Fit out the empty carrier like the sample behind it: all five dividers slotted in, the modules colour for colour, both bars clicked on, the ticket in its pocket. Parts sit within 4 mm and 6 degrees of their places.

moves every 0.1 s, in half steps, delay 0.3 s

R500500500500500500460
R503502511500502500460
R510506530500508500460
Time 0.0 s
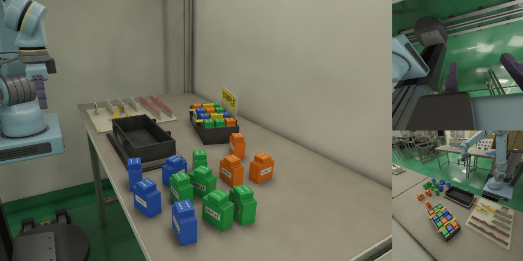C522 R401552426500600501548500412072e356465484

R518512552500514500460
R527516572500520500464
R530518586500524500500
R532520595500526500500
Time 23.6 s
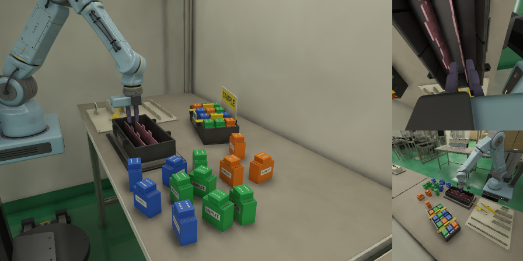C522 R445587491500600501412500452015e390478506

R476500606
R476500606
R477500602
R477502602500500500500
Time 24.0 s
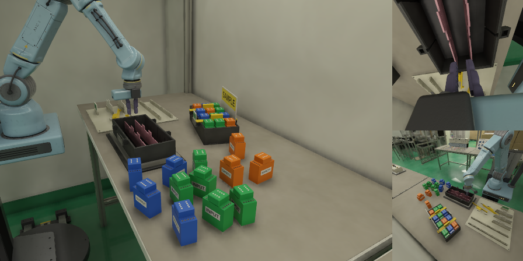C522 R440587513500600500412500452015e385476518

R476502606
R476500606
R477500605
R477500602
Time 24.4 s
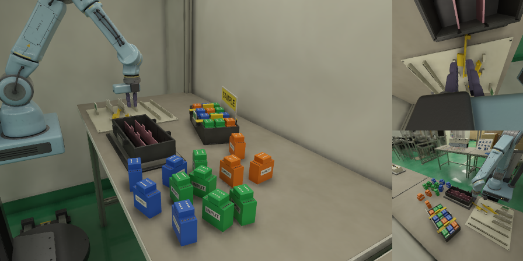C522 R434587536500600500412500452015e380476529

R476500603
R474500605
R477500605
R479500603
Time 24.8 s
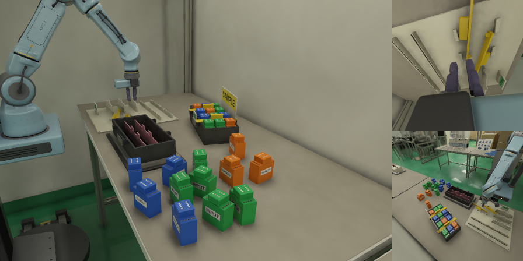C522 R429587559500600500412500452015e375477540

R477500605
R477500602
R480504590
R483510574
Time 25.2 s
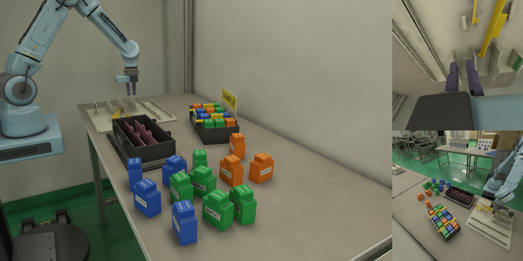C522 R423587582500600500412499452015e372481551

R489520545
R494528523e510516516
R501520507
R503510500
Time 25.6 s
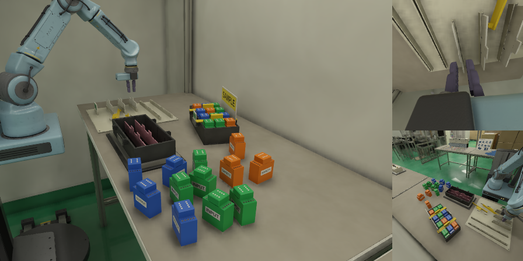C522 R419590598499600500412499452015e370486560

R497504500
R499502499
hold
hold
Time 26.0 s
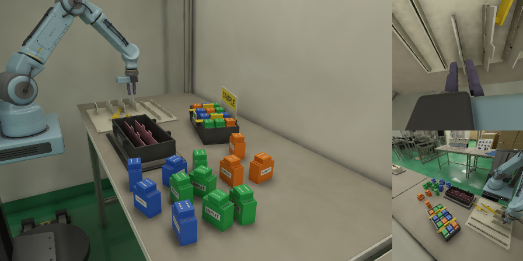C522 R419593599499600500412500452015e371488561

hold
R500512500
R499526499
R499534499
R499536499
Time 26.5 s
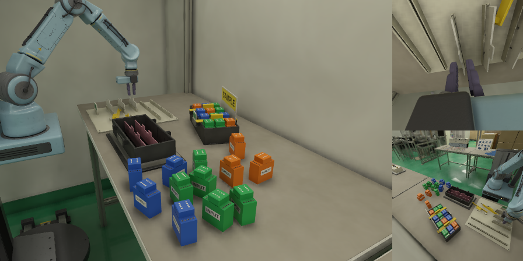C522 R419594599500600500412500452015e372488561

R497532497
R497524497
R497512497
R499504499
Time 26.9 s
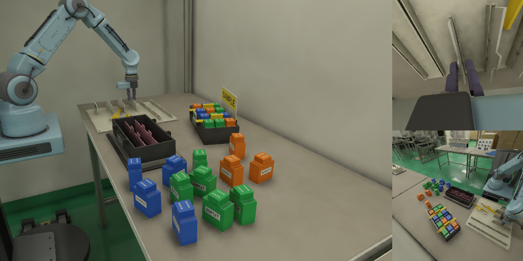C522 R419601599500600500412500452015e374491564

hold
R499500501
R500500503500500500485
R500500500
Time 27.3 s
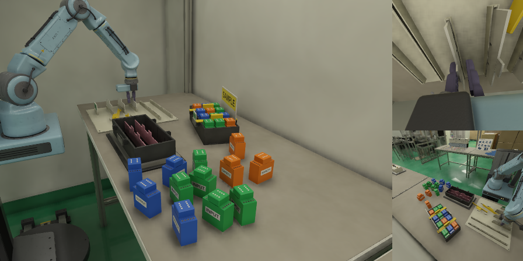C522 R418603598500600500412500452015e374492564

hold
hold
hold
hold
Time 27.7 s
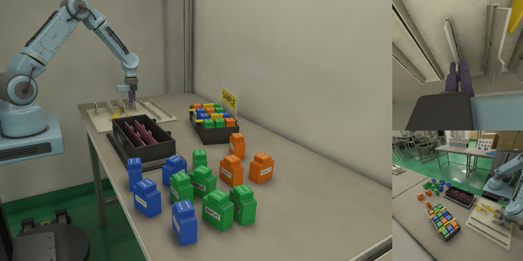C522 R418603598500600500412500452002e374492564

R500482500
R500460500
R500438500
R500426497500498500500
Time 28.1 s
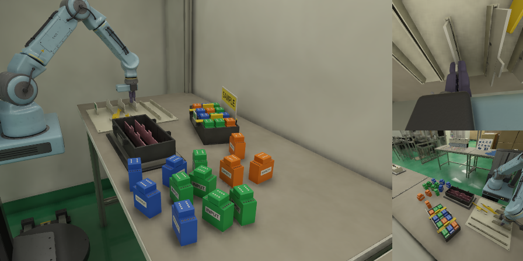C522 R418602598499600500412500452002e374491564

R504418482500494500500
R511418460500486500500
R523446429500476500500
R530480408499470501500
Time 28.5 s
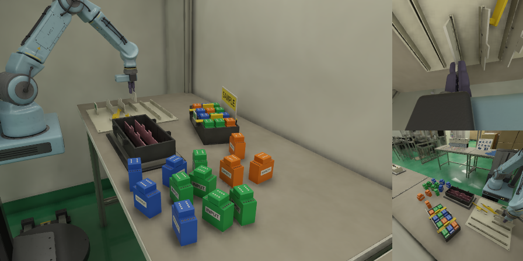C522 R419586597500600500413500450002e369484557

R534496398499466501500
R531500398500464500500
R531500395499464499500
R531500395499464499500
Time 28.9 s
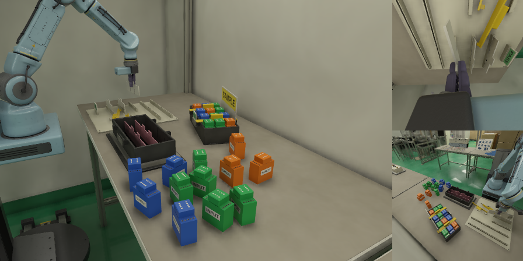C522 R425579578499600500426500432002e371477544

R533500397500464500500
R533500397500464500500
R533500397500464500500
R531500395500464500500
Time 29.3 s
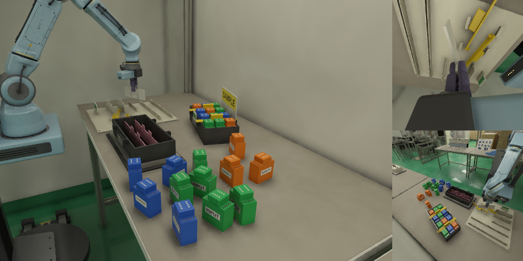C522 R432579555500600500448500414002e375474531

R533500394499464499500
R533498397499466499500
R533498397499464501500
R530500397499464501500
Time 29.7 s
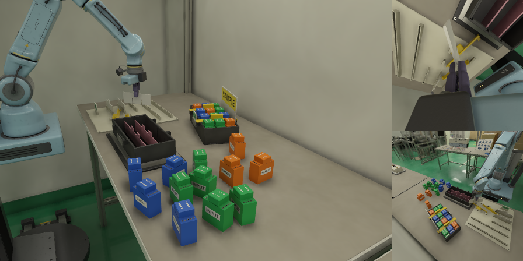C522 R440579532500600501474501403002e379473520

R531502395500464500500
R533500394499464499500
R533500394499464499500
R531500395500464500500
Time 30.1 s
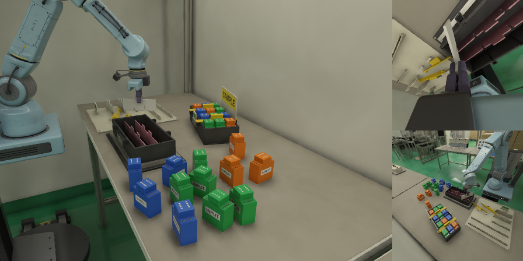C522 R447578509499600501501501400002e385475508

R533500397500464500500
R533500400500464500500
R527502411500470500500
R521508425499474499500
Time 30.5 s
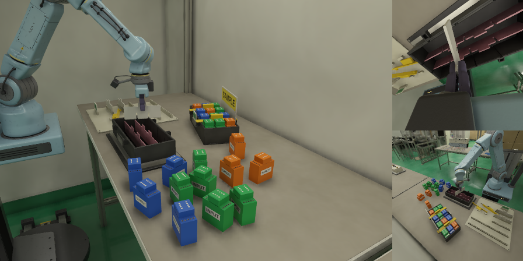C522 R454578485499600500529501404002e390478496

R513518453499484499500
R507526476500492500500
R504522493
R501512499
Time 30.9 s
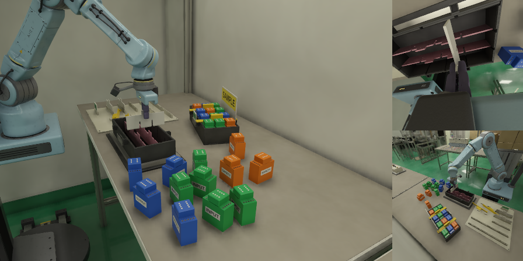C522 R459581469500600500547500412002e394483486

hold
R499502501
hold
hold
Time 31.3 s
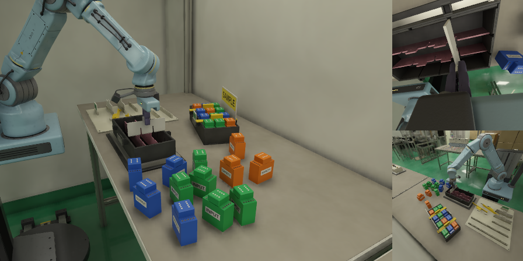C522 R460584468500600500548500412002e396484485

hold
R503504500
R503508500
R501512501
R500514500
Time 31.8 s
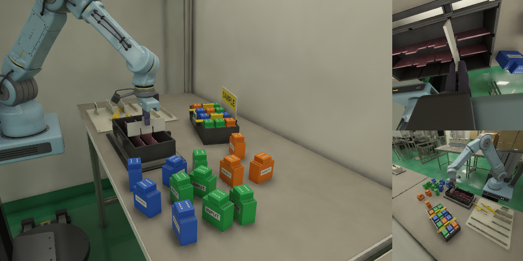C522 R460584468500600500548500412002e396485485

R500512500
R500510500
hold
hold
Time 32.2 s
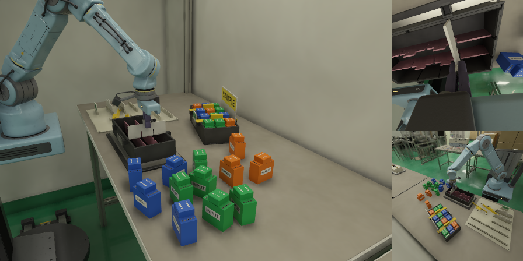C522 R460587469500600500548500412002e398486485

hold
R500516500
R500536500
R500548500
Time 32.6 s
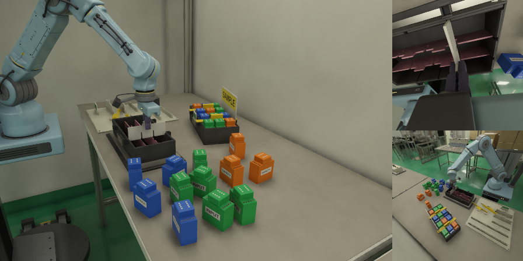C522 R460588469500600500548500412002e398486485

R500550500
R500544500
R500536500
R500520500
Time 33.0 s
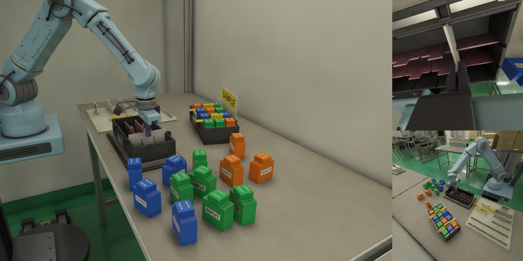C522 R460597469500600500548501412002e402490484

R500508500
hold
hold
R500500500
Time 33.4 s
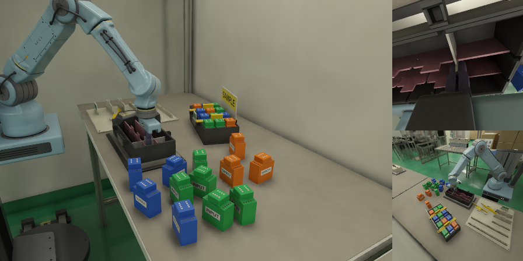C522 R460602469500600500548500412002e404493483

hold
hold
hold
R500500500500500500510
R500500500500500500506
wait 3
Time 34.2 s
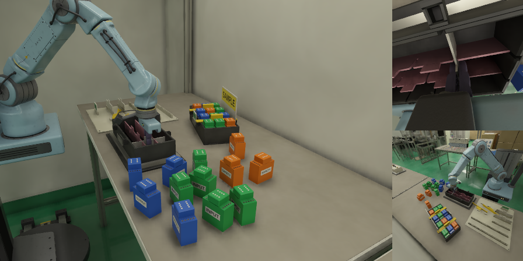C522 R460602469500600500548500412014e404493483

hold
R500486500
R499470501
R499448501
R497438506500502500503
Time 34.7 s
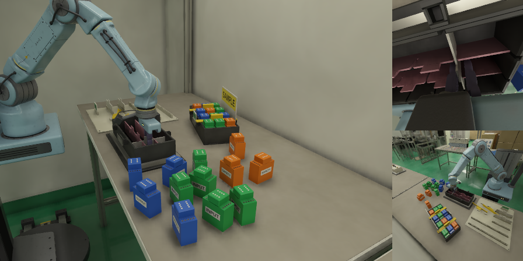C522 R460601469500600500548500412012e404492483

R490448524500508500500
R480468545500516500500
R473484569500524500500
R464494586500532500500
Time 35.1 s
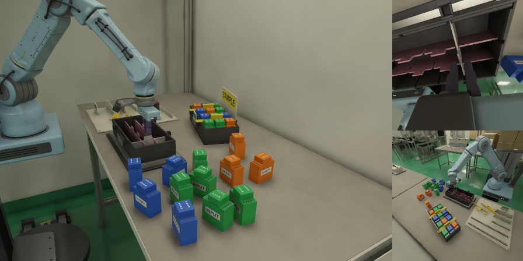C522 R459589471500600500545500411015e398486486

R460500596500534500500
R457502599500536500500
R456500600500536500500
R457500599501536501500
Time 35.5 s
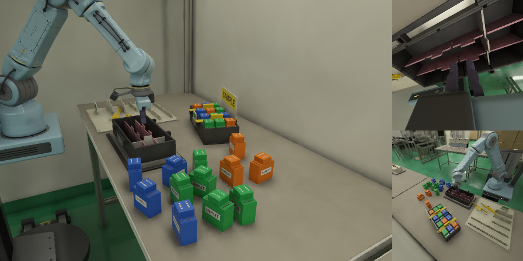C522 R452587488500600500525500403015e392480497

R459500598501536501500
R457502599500536500500
R459500600500536500500
R459500598500536500500
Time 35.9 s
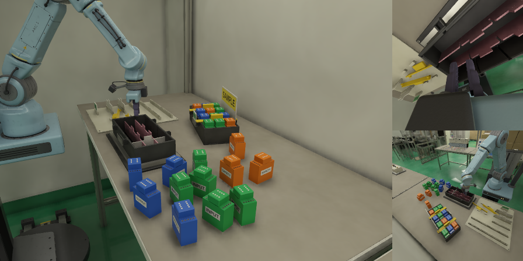C522 R442587510500600500497500400015e386476511

R459500598500536500500
R457500599501534501500
R459500598501536501500
R457502599500536500500
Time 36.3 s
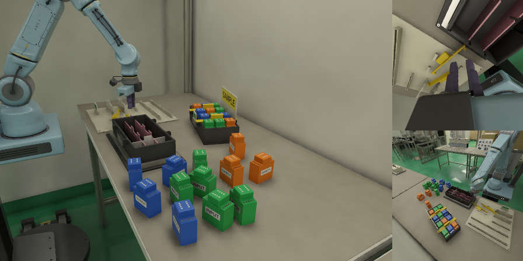C522 R432587532500600500469500405015e379474524

R456502600500536500500
R459500598500536500500
R459500598503536500500
R459500598503534500500
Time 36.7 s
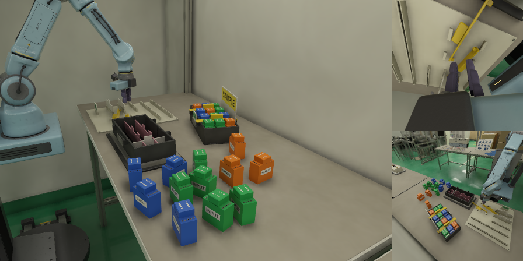C522 R422587554500600499445500417015e372474536

R459500598500536500500
R459500598500536500500
R463504585500530500500
R472510568500524500500
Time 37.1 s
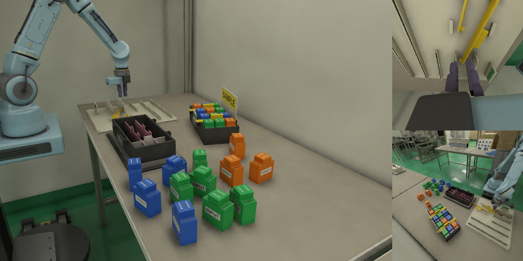C522 R413587576500600500424500435015e365476548

R483520545501516501500
R491526520503508500500
R497520506
R499512501500500500500
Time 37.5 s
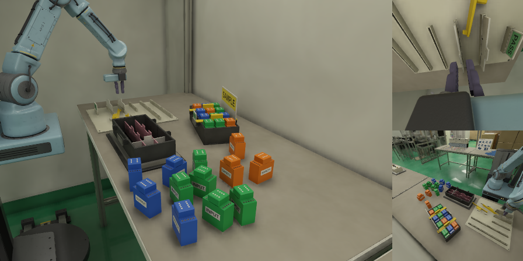C522 R406590591500600499413500451015e360480557

hold
hold
R500500500
hold
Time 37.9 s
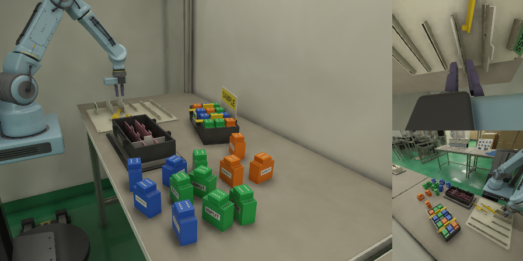C522 R406593592500600500412500452015e361482559

hold
R499512499
R496524499
R499532499
R500534500
R499532501
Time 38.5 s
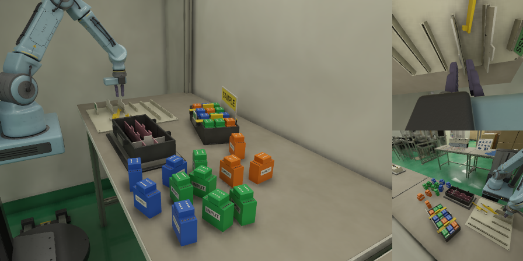C522 R406595592500600500412500452015e361483560

R496524499
R497512497
R499506499
hold
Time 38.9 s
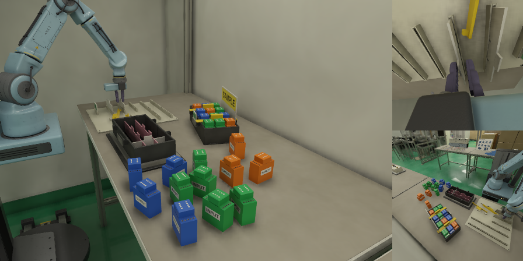C522 R405602592500600500412500452015e364486563

R500500500
R500500500500500500485
R500500500
hold
